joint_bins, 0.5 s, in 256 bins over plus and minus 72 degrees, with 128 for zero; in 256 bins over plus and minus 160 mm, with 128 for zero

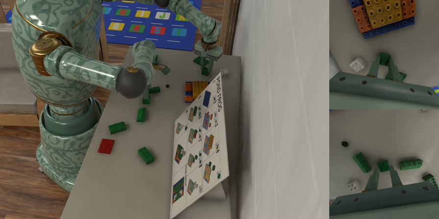R joints 109 23 -110 123 -122 87 -115, 390 -64 790, 0 -1 -100, 17 -99 1, 30. L joints 90 25 -82 71 109 -105 -34, 622 159 772, 1 -1 -100, -92 38 -1, 25. Torso joints 198. Base. Camera 633 -1115 1790, -11 69 -71, 99 16 0

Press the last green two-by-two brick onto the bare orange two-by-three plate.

128 128 128 128 128 128 128 69 131 127 128 128 132 125 133 0 128 128 128 128
